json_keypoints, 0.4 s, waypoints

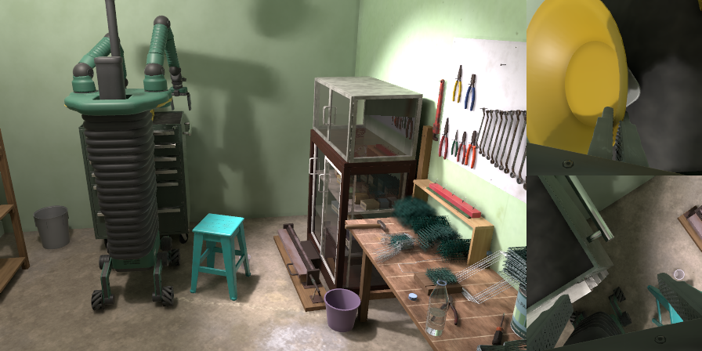R 415 -301 467, 19 -7 -98, -29 -96 1, 110. L 548 200 430, 36 48 -80, -47 -64 -60, 6. Base. Camera -2497 -585 1021, 94 -9 -34, -9 -100 0
{"right": {"points": [392.0, -292.3, 584.7, 433.9, -238.7, 466.4, 396.2, -363.1, 468.1]}, "left": {"points": [505.3, 142.2, 526.3, 541.9, 191.8, 422.4, 554.4, 208.8, 438.3]}, "base": [0.0, 0.0, 0.000]}

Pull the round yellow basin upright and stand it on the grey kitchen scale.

{"right": {"points": [391.9, -292.5, 584.7, 433.8, -238.9, 466.3, 396.2, -363.3, 468.1]}, "left": {"points": [504.6, 141.2, 517.5, 543.0, 193.1, 415.9, 552.4, 206.0, 428.0]}}
